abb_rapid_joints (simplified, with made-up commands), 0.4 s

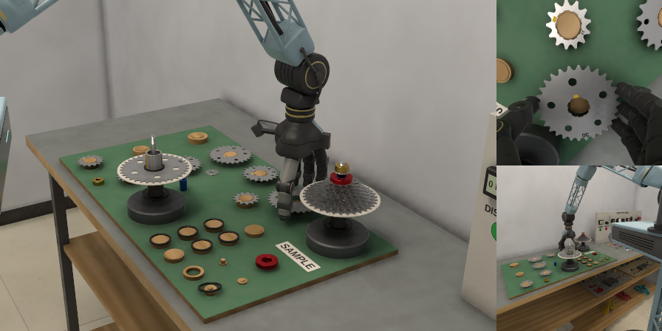R joints -25 56 0 91 1 33 -30, 724 302 50, 1 1 -100, 60 80 1, 117, tips 0 -72 175, 30 61 178, 0 69 178, -30 62 178. Torso joints 602. Camera 300 -976 740, 22 88 -42, 97 -24 1
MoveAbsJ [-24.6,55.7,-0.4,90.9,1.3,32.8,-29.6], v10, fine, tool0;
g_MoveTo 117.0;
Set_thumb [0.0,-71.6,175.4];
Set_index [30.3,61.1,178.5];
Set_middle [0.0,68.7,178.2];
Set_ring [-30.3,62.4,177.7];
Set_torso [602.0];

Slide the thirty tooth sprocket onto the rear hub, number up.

MoveAbsJ [-24.6,49.1,-0.2,92.4,0.9,37.8,-29.2], v200, fine, tool0;
g_MoveTo 102.2;
Set_thumb [0.0,-64.5,176.1];
Set_index [30.3,56.6,178.8];
Set_middle [0.0,65.1,178.8];
Set_ring [-30.3,58.0,177.8];
